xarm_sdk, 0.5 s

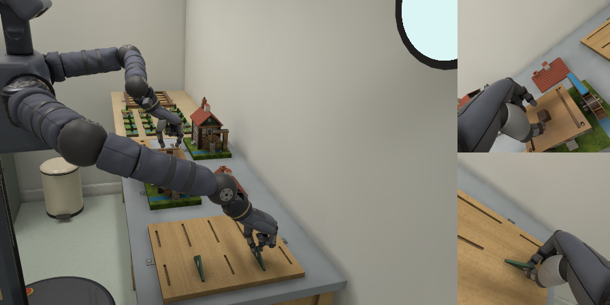R 581 -587 905, 5 -1 -100, 98 -17 5, 0, tips 15 35 125, 17 52 126, 7 43 73, -10 40 65, -22 39 59. L 471 -113 1022, 0 -1 -100, -100 7 0, 20, tips 15 -23 125, 16 -71 126, 7 -44 70, -10 -40 63, -22 -39 58. Base. Camera 163 -1264 1499, 39 84 -39, 92 -39 6
right.set_servo_cartesian([580.7, -586.7, 904.5, 177.1, -0.2, 80.3])
right.set_gripper_position(0)
right.move_thumb(15.0, 35.0, 125.0)
right.move_index(16.8, 51.7, 125.7)
right.move_middle(6.7, 43.1, 73.5)
right.move_ring(-10.0, 40.1, 65.3)
right.move_little(-21.6, 39.1, 59.3)
left.set_servo_cartesian([471.5, -113.3, 1021.9, 179.8, -0.5, -93.9])
left.set_gripper_position(174)
left.move_thumb(15.3, -22.7, 124.7)
left.move_index(15.7, -70.5, 126.1)
left.move_middle(6.7, -44.1, 70.0)
left.move_ring(-9.5, -40.4, 63.2)
left.move_little(-21.5, -39.4, 57.6)
base.move(0.0, 0.0, 0.0)

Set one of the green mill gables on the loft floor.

right.set_servo_cartesian([578.4, -576.0, 932.8, 177.2, -0.2, 81.8])
right.move_thumb(15.1, 38.6, 124.1)
right.move_index(16.9, 51.3, 126.1)
right.move_middle(6.7, 44.0, 72.7)
right.move_ring(-10.0, 40.1, 64.9)
right.move_little(-21.5, 39.1, 58.5)
left.set_servo_cartesian([456.1, -28.4, 1018.0, 179.8, -0.5, -93.9])
left.set_gripper_position(166)
left.move_thumb(15.4, -23.0, 124.7)
left.move_index(14.7, -69.9, 125.1)
left.move_middle(6.0, -43.8, 73.6)
left.move_ring(-9.5, -40.1, 66.0)
left.move_little(-21.4, -39.3, 59.1)
base.move(0.1, 0.0, 0.0)
